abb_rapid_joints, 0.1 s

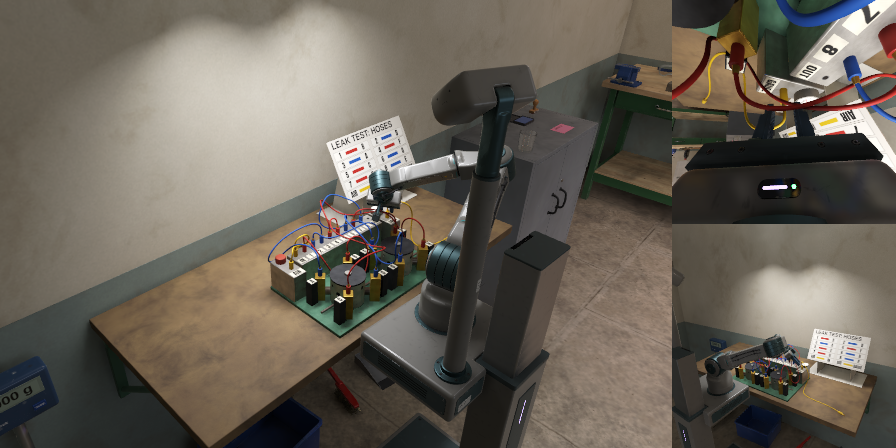R joints 78 67 83 123 66 -83 -72, 521 -267 159, 34 -56 -76, 85 53 -1, 26. Torso joints 583. Base. Camera -557 998 1094, 62 -59 -52, -68 -73 1
MoveAbsJ [78.1,66.8,82.8,123.5,65.7,-82.5,-71.6], vmax, fine, tool0;
g_MoveTo 26.5;
Set_torso [582.6];
Set_base [0.0,0.0,0.0];

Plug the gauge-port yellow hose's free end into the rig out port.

MoveAbsJ [80.1,62.4,88.9,125.8,71.1,-84.6,-72.5], vmax, fine, tool0;
Set_base [0.1,0.0,0.0];
